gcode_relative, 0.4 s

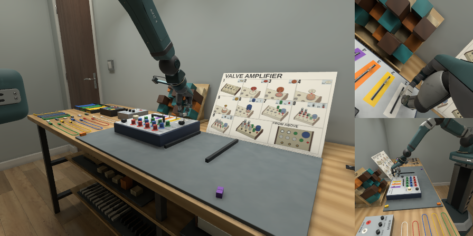R 687 -245 96, 5 3 -100, 89 -45 3, 12, tips 15 26 124, 15 61 125, 6 45 63. Base. Camera -104 -406 266, 94 23 -23, 24 -97 -1

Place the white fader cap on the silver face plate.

G91 G1 X2.8 Y1.0 Z-3.5 A0.0 B0.0 C0.0 S0.0
